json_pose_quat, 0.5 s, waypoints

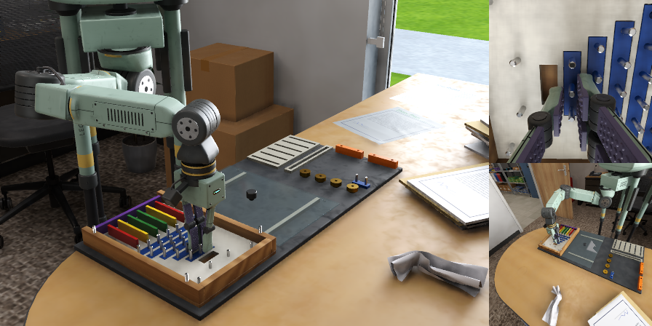R 751 111 53, 0 0 -100, -78 -62 0, 12. Base. Camera 1732 -3 668, -89 18 -42, 21 98 -1
{"arm": {"position": [0.751, 0.111, 0.053], "rotation": [0.001, -0.901, 0.434, 0.000], "gripper": 0.012}, "base": [0.000, 0.000, 0.000]}

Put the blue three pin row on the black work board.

{"arm": {"position": [0.750, 0.112, 0.051], "gripper": 0.000}}
